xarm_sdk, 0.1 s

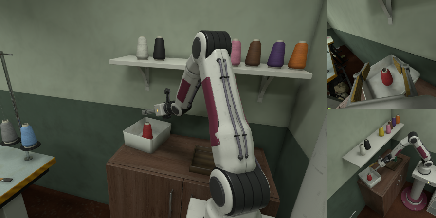R 444 -532 1012, 71 -58 -40, -64 -77 -1, 81. Camera 102 445 1424, 25 -90 -36, -96 -28 3
arm.set_servo_cartesian([444.3, -531.5, 1011.5, -178.3, -66.5, -41.1])
arm.set_gripper_position(479)

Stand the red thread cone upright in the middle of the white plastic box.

finish()
